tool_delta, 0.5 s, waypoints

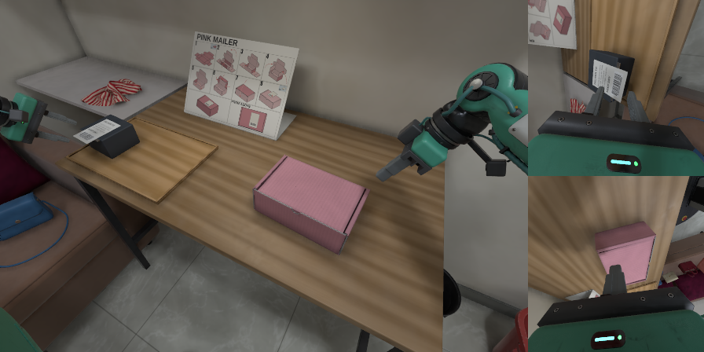R 247 351 364, -41 90 15, -55 -11 -83, 0. L -562 397 591, 36 74 57, -40 67 -62, 44. Base. Camera 523, 0 70 71, 100 0 0

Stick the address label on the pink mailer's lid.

R500500500500500500502 L500497546500499499500 B500500500
